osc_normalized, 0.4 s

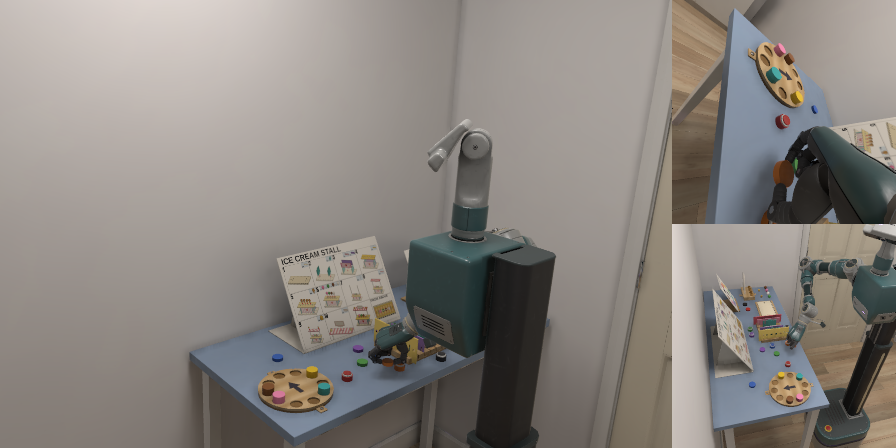R 369 -115 40, 23 -17 -96, 60 80 0, 16, tips 17 25 106, 17 68 108, 6 44 66, -10 41 58, -21 40 53. Base. Camera -730 1030 910, 73 -62 -28, -64 -77 4

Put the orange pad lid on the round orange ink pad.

[0.050, -0.312, 0.038, -0.002, -0.003, -0.334, 0.74, 0.000, 0.000, 0.000, 0.000, 0.000, 0.000, 0.000, 0.000, 0.000, 0.000, 0.000, 0.000, 0.000, 0.000, 0.000, 0.000, 0.000, 0.000]
